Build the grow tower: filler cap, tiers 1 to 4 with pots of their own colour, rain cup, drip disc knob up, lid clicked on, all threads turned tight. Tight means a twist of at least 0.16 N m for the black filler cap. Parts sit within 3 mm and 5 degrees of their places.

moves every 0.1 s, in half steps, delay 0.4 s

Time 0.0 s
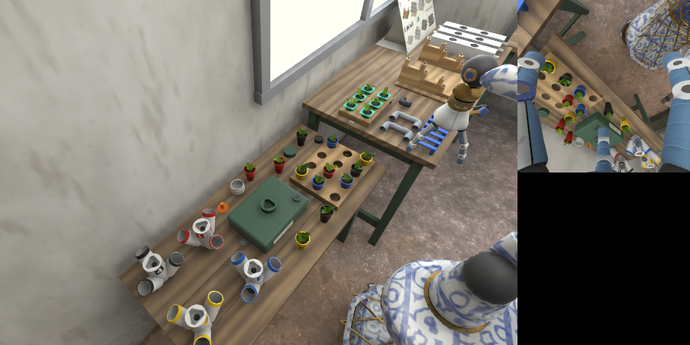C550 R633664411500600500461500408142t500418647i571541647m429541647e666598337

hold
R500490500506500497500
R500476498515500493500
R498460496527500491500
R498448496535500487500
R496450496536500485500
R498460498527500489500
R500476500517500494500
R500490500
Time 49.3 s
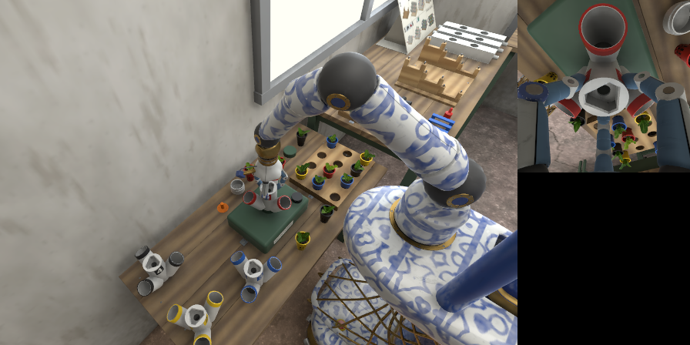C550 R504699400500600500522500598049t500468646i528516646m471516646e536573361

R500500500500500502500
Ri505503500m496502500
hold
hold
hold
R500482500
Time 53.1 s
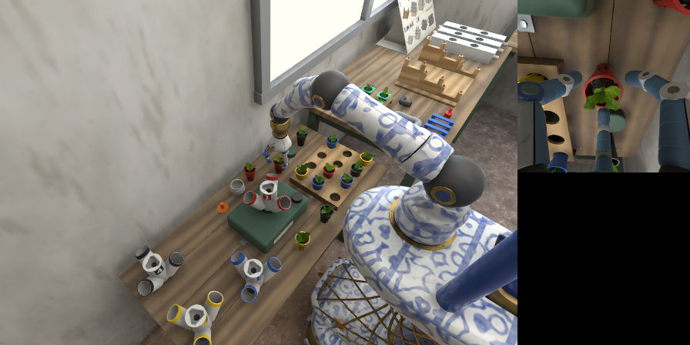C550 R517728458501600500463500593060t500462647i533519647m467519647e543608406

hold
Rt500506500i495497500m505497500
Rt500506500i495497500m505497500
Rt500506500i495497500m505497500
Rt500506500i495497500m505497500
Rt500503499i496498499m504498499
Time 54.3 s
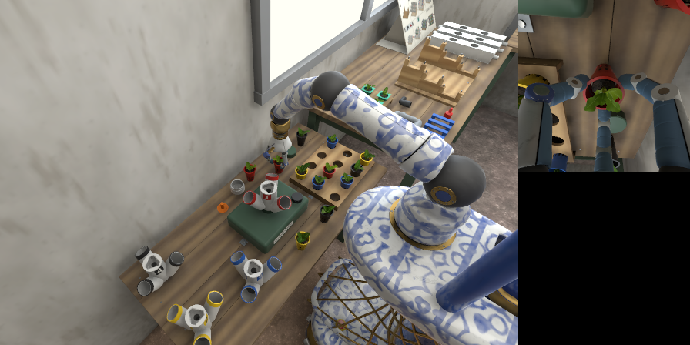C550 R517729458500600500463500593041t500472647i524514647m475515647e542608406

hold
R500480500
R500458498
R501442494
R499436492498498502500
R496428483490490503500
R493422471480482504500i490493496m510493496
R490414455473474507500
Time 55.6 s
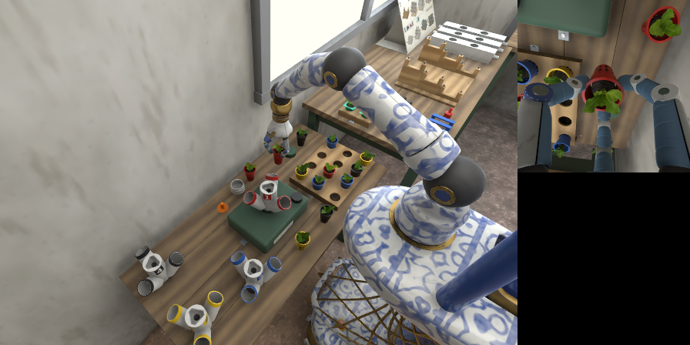C550 R516704451497599488452509587039t500472647i523514647m476514646e548590403

R487466450477482512500
R493502469483488508500e497512508
R497512488e493514505
Ri491492496
hold
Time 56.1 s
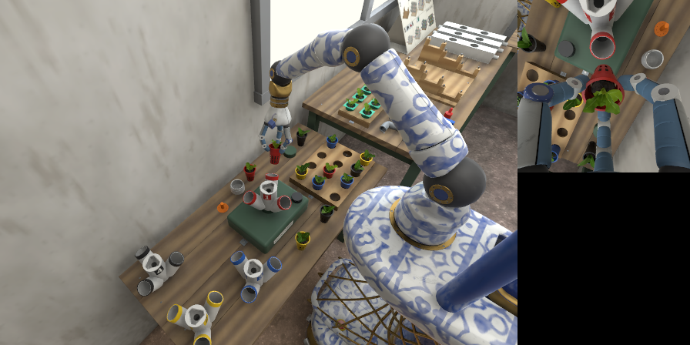C550 R511681432491593463430521568039t500472647i523514647m476514646e556578400

R500500500
R498504498
R497520492500498500500
R495538485
R494548479
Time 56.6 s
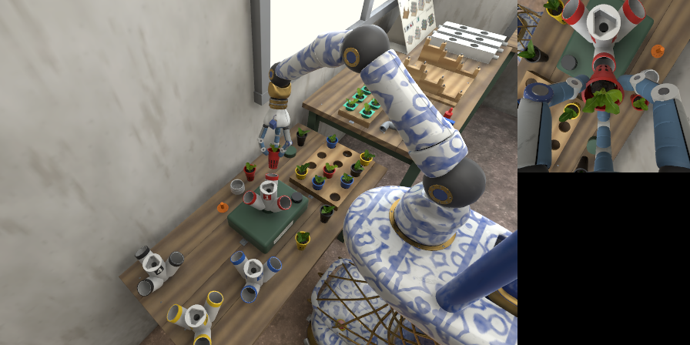C550 R510682428490589456425523563039t500472647i523514647m476514646e556580401

R494548477
R496542480500500500500
R498534484
R497526488
R499520490498500500500
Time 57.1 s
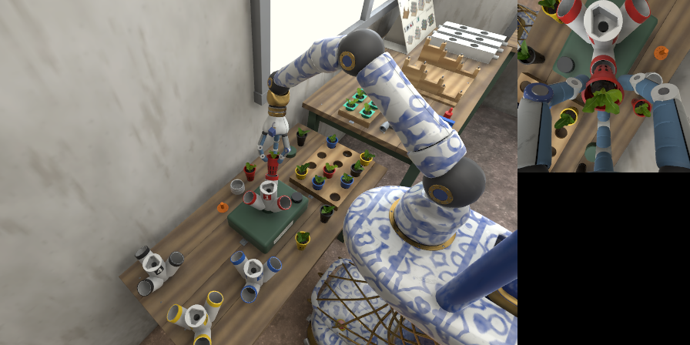C550 R509689425491589456425523562039t500472647i523514647m476514646e554583402

R499514494492500501500
R500510496488500503500
R500506498
hold
hold
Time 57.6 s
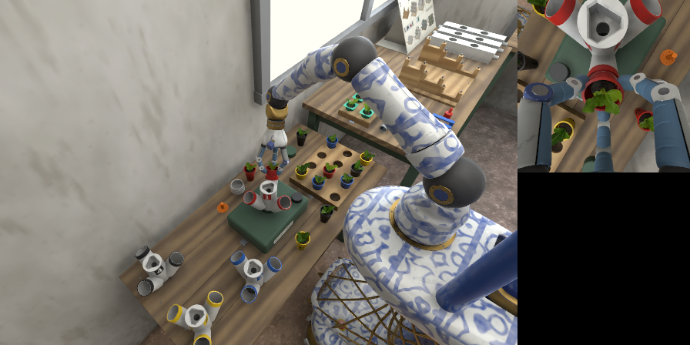C550 R508698421491589455425524562039t500472647i523514646m476514646e552587403

hold
R502500500498500500500t500507497i494494497m506494497
Rt500502499i498498499m502498499
R500500500t500499500i501500500m499500500
Rt500499500i501501500m499501500
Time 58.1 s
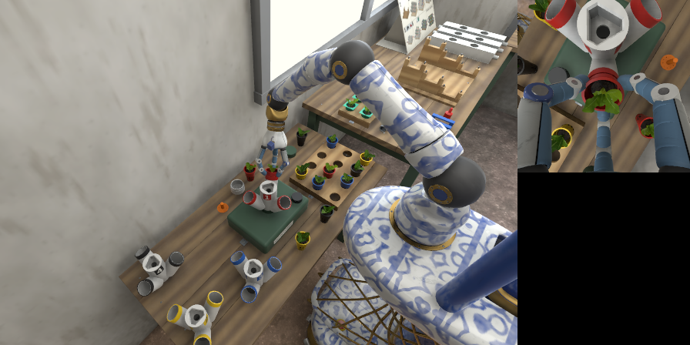C550 R508699420490586450425526560039t500472647i523514646m476514646e552590405

Rt500499500i501501500m498501500
Rt500498500i502501500m498501500
Rt500495500i505503500m495503500
Rt500495500i506503500m495503500
hold
hold
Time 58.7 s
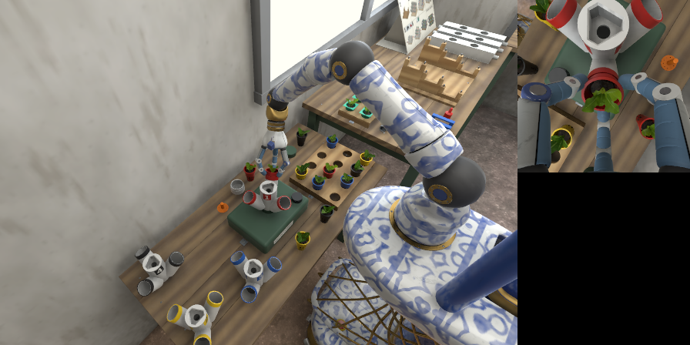C550 R508699420490586449425527560043t500470647i525515647m474515646e552590406

hold
hold
R501484510
R504468520
R506460525
R503460526502500500500t500498500i502501500m498501500
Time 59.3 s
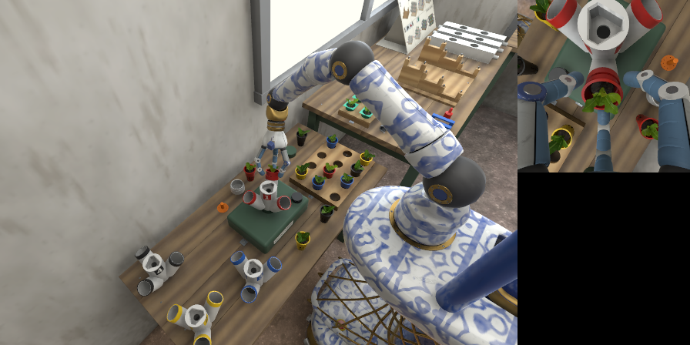C550 R508699420490586449425527560056t500464647i531518647m469518647e552590406

R495462532506502499500t500495500i504503500m496503500
R482466538511504495500
R455478554521506492500m497502500
R429498565529510489500
R421534565535512489500
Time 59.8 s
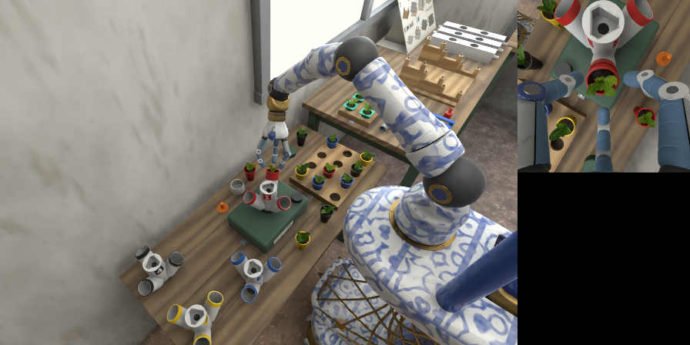C550 R509692425490586450425526560057t500464647i532518647m469518647e554587406

R426566557539514490500
R443592545541514492500
R459604530539512492500
R476588516531510495500
R489562505522506498500
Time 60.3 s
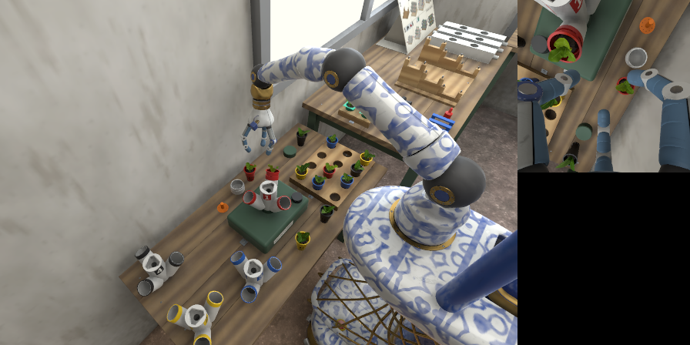C550 R496690440494595469431519570065t500459647i535521647m465521647e546595403

R500532500512504499500
hold
R500502500502500500500
hold
R500502500
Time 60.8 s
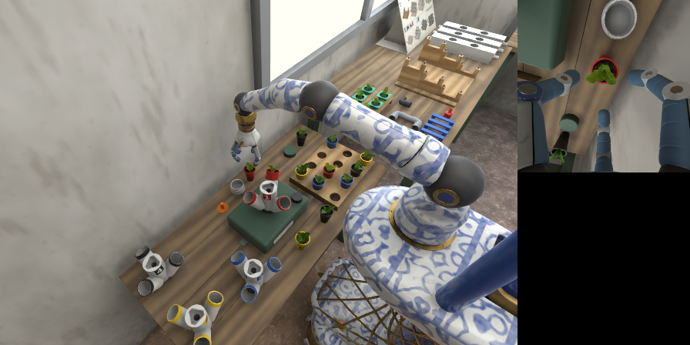C550 R486712448500600498439502579066t500459647i535521647m465521647e535610397

R500520500
R500538500t500503500i498498500m502499500
R498548500t500503499i496498499m503498499
R500552500t500507498i492495498m508495498
R500546500t500501500i499499500m501499500
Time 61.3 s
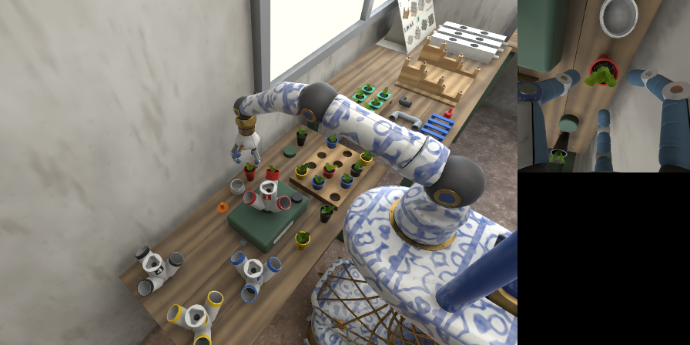C550 R486714448500600500440500580066t500459647i535521647m465521647e534610397

R500536500i502501501
R500520500
hold
hold
Rt500503500i497498500m502499500
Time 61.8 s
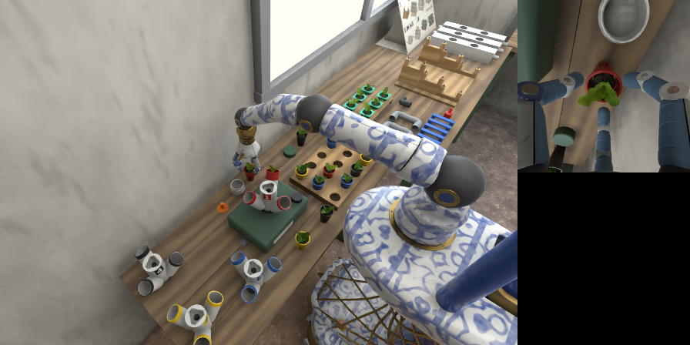C550 R486726448500600500440500580054t500464646i530517646m470517645e533620398

Rt500505500i495497500m504498500
Rt500505500
Rt500505500i495497500m504498500
Rt500505500i495497500m504498500
Rt500505500i495497500m504498500
Rt500505500i495497500m503498500
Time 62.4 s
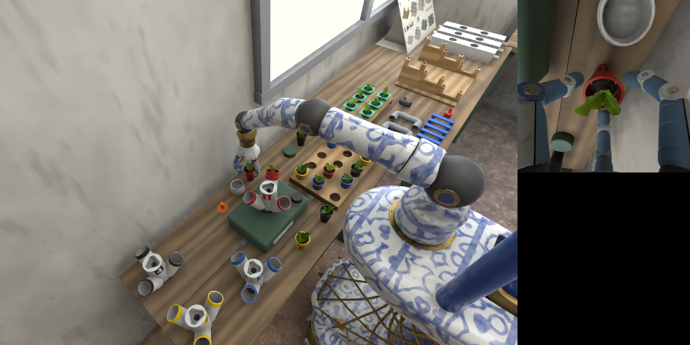C550 R486729448500600500440500580055t500465647i531518647m469518646e534622398

Rt500501500i499500500m499500500
Rt500503499i495497498m504497499
Rt500506497i491495496m509495497
Rt500509497i489493495m512493496
Rm511494496
